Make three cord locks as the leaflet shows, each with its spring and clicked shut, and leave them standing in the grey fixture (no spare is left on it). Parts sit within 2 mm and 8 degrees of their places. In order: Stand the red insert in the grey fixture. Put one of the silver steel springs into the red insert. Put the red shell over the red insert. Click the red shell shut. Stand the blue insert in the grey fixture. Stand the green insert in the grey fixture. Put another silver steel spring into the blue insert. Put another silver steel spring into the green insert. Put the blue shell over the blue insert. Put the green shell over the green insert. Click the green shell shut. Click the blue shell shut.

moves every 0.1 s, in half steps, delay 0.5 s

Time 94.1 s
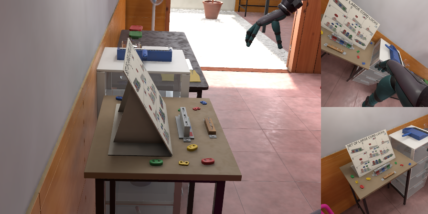C522 R604587634500600500402500518096t515488623i521606624m504606625r487607622l472604602e702484619

hold
R503500500 B504499500
B513498500
B527495500
B541493500
B552491499
R494502503 B559489499
B564488499
B565488500
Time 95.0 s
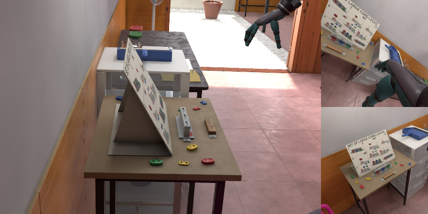C522 R602586635500600500402500518096t515488623i521606624m504606625r487607622l472604602e701484620

B563489500
B557490500
B549492499
B538494499
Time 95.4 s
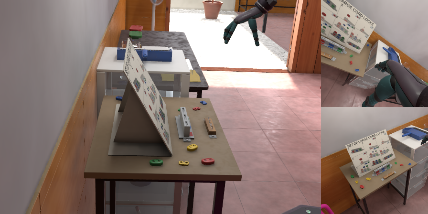C522 R577587644500600500402500518096t515488623i521606624m504606625r487607622l472604602e676484629

B526496500
hold
hold
hold
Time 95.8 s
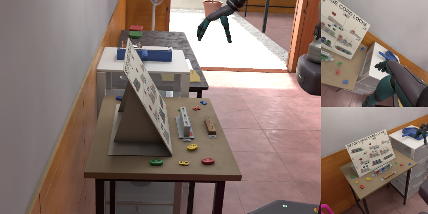C522 R554587653500600500402500518096t515488623i521606624m504606625r487607622l472604602e653484637

hold
hold
hold
hold
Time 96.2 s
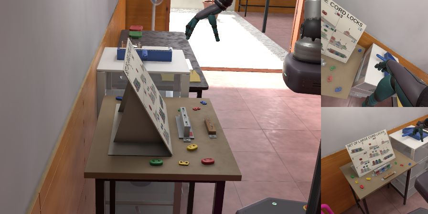C522 R548587655500600500402500518096t515488623i521606624m504606625r487607622l472604602e647484639

R503498500
hold
hold
hold
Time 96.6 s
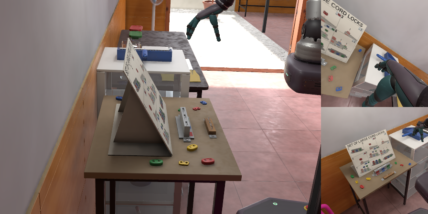C522 R548587655500600500402500518096t515488623i521606624m504606625r487607622l472604602e647484640

Rm500499500
Ri498500500m500488501r500494501l500499500
Ri496500500m500457488r500467498l502482507
Ri495500500m502443464r502439474l505451500
Rm502458455r502446453l507438474
Ri498500500m502482467r504472453l505458452
Rl503486463
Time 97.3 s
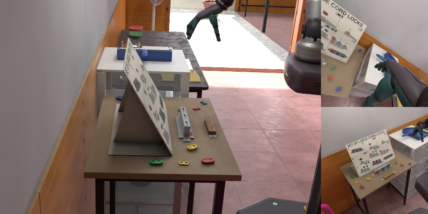C522 R548587655500600500402500518096t515488623i521606624m504603626r487605622l472604602e647484640

Rm500498493l500502483
Rm500500496l500501496
R499496501499502501500t500510501i500490501m500500497r500501496l501500497
R493490501494506506500t500512501i500489501
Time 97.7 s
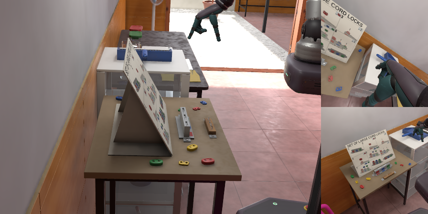C522 R548587655500600500402500518072t515488623i516604624m506545582r490540578l478538578e647484639

R486490503489514511500t500513500i500487499
R479500504484522516500t500510496i500487489
R475512503480530520500t500511490i500485483
R473526501479534521500t501512484i501489486
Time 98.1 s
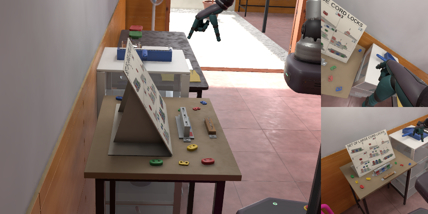C522 R548587655500600500402500518068t515490624i515602625m506544575r490540569l478539561e647484640

R475532497480538520500t501510486
R477538494480540517500t500507492i500497498
R482538490482540516500i500497499
R483536489483540514500i500499499
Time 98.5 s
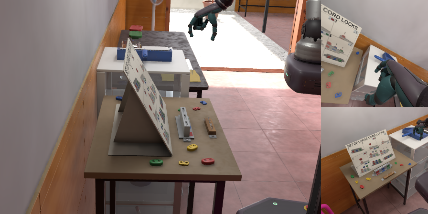C522 R545586655493599493404495528040t515508620i515581614m506543574r490540566l479539560e646484640

R487536487486540511500t501505499i501495499m500500498r500500498l500501498e433498448
R489536486487544510500t500501500i500498500m501500500r500500499l500500499e433500448
R491538486487546510500t501505499i501494499m500500498r500500498l500500498e433504453
R494542483487548510500t500499500i500502501m500500501r500500501l500500501
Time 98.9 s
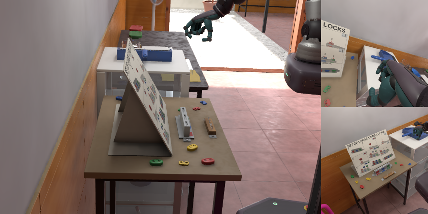C522 R540592654480597484413490549026t516518607i516575607m506543574r490540566l479539560e637484637

R496544482489548509500
R497546477489548509500
R499544476490550507500
R500544475490550507500
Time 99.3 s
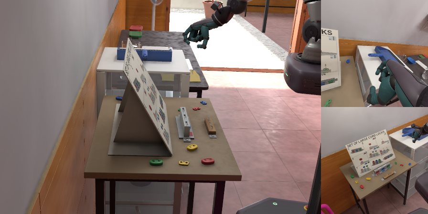C522 R537598651470594482428490569021t516521606i517571607m506543573r490540565l479539559e626484629

R503544475489550506500
R504544473492550506500
R504544473492550506500
R506544469493550504500
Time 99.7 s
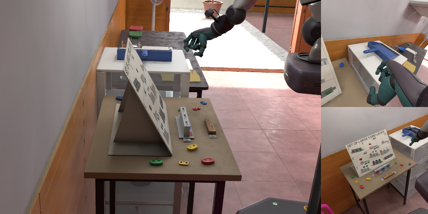C522 R536605648460591485450492586023t517520606i517573608m506543574r490540566l479539560e615486623

R507546467493550504500
R508546466494550503500
R510546465494550503500
R510546465496550501500
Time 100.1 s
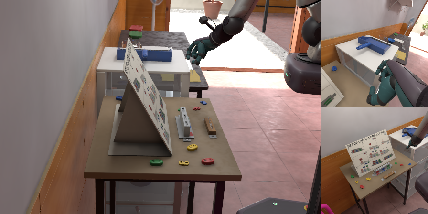C522 R536612644454588492476496597023t517520606i517573608m506543574r490540566l479539560e606490619

R511548463496550501500
R511548463499550501500
R513548462497550500500
R513548459497550500500
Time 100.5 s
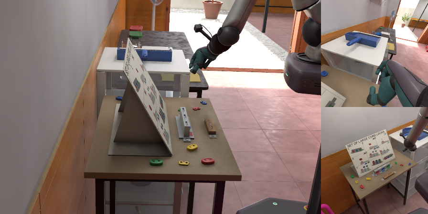C522 R536620639451587502504499600023t517520606i517573608m506543574r490540566l479539560e596495614

R514550460499552499500
R515552459499552496500
R517554458499550496500e445566496
R515554459499546496500e449566503
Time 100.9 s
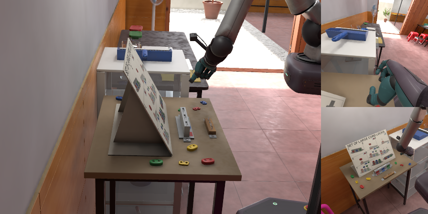C522 R538628634453587515532501595023t517520606i517573608m506543574r490540566l479539560e586503610

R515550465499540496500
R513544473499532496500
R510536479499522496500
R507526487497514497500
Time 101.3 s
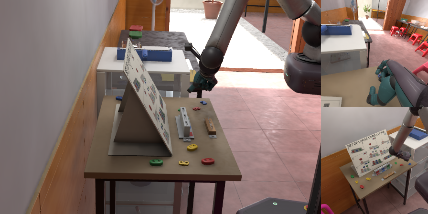C522 R540636627460588527557501582023t517520606i517573608m506543574r490540566l479539560e578512607

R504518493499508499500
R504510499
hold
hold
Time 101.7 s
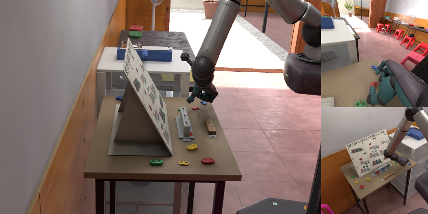C522 R542644622468589534573500569023t517520606i517573608m506543574r490540566l479539560e571521607

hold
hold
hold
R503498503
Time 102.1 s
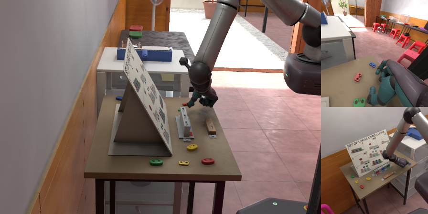C522 R543646621470589534575500566023t517520606i517573608m506543574r490540566l479539560e570523607

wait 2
R494492511
R484488524503502500500
R469490542
R456496555503504500500
R451498561
R452496560499502501500
R463498545
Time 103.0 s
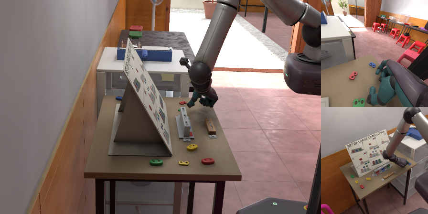C522 R543646622470589534575500566023t517520606i517573608m506543574r490540566l479539560e570523608

R473502533
R484506518497500500500
R493506510
hold
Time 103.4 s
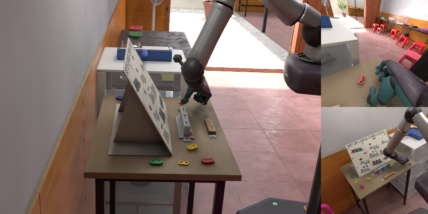C522 R537645629471589536576499565023t517520606i517573608m506543574r490540566l479539560e569524611

R501502501
hold
hold
R501512501501498501500
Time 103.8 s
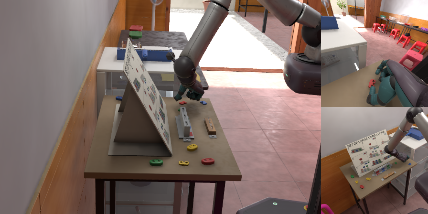C522 R531646635471589535576499565023t517520606i517573608m506543574r490540566l479539560e568526615

R500522500
R501530499500496500500
R500528500
R501522501
R501516501
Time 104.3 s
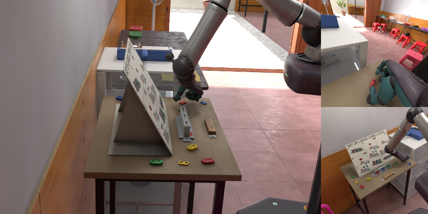C522 R531646636471589535576500565023t517520606i517573608m506543574r490540566l479539560e568527615

hold
hold
Rt500504501i500495501
hold
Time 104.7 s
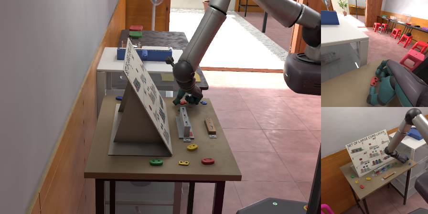C522 R530651635470589534575500566023t517520606i517573608m506543574r490540566l479539560e566530615

Rt500504501
Rt500504501i500495501
hold
Ri500495501
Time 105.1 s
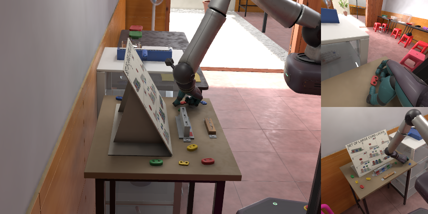C522 R530651635470589534575500566023t517521606i517574607m506543574r490540566l479539560e566530614

Rt499503500i500495500
Rt499500500i499500500
Rt498502499i500498499m500500499r500500499l500500499
Rt499505499i501495498m500500497r500500497l500500497
